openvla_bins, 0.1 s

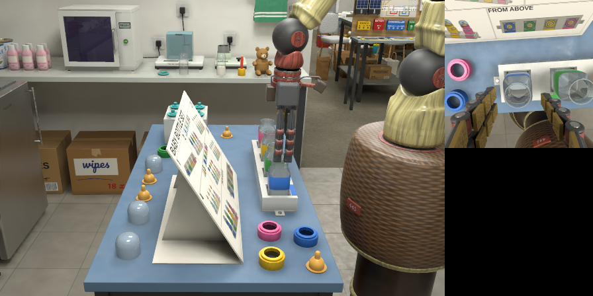R 149 2 1084, -2 92 38, 2 -38 92, 66. Base. Camera 578, 1 -92 -39

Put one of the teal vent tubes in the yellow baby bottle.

123 114 134 128 132 130 70 128 128 128
